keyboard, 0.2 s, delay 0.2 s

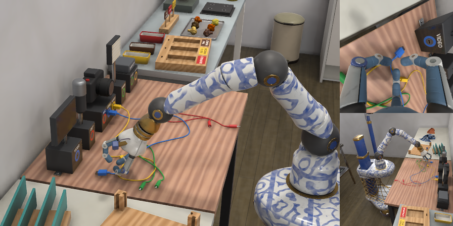R -138 948 1439, -55 83 11, -25 -29 93, 23, tips 0 -19 132, 17 9 133, -17 10 133. Base. Camera 989, 2 47 88, 100 -3 0

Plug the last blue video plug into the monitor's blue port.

> a6 f12 w1 x1
